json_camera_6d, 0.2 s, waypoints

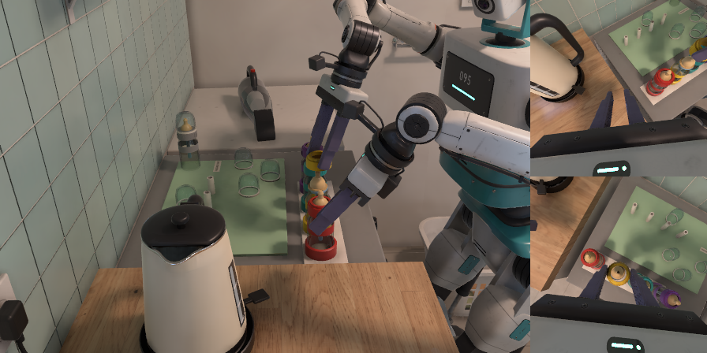R 114 -40 1114, -29 89 35, -32 -43 84, 53. L 98 77 904, -48 62 62, 44 -44 78, 26. Base. Camera 679, -4 -88 -47
{"right": {"position": [0.114, -0.040, 1.114], "rotation": [-0.905, -0.130, -0.406, -0.316, -0.435, 0.843], "gripper": 0.053}, "left": {"position": [0.098, 0.077, 0.904], "rotation": [-0.757, -0.651, 0.062, 0.440, -0.437, 0.785], "gripper": 0.026}, "base": [0.000, 0.000, 0.000]}

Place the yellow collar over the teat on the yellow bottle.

{"right": {"position": [0.113, -0.029, 1.120], "rotation": [-0.905, -0.130, -0.406, -0.316, -0.435, 0.843], "gripper": 0.043}, "left": {"position": [0.098, 0.077, 0.904], "rotation": [-0.757, -0.651, 0.062, 0.440, -0.437, 0.785], "gripper": 0.026}, "base": [0.000, 0.000, 0.000]}
